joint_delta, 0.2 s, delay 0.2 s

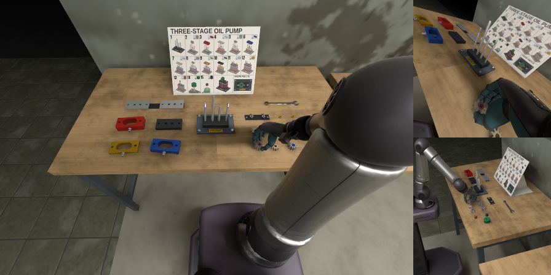R joints 13 11 -21 126 57 54 -101, 382 -51 28, -12 19 -98, 84 54 1, 24, tips 15 26 124, 21 66 125, 4 66 126, -12 66 122, -27 68 109. Torso joints 570. Camera 13 155 595, 57 1 -82, 2 -100 0

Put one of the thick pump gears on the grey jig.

R500500500500500500500483t501516495i500493497m500495498r500494500l500494500
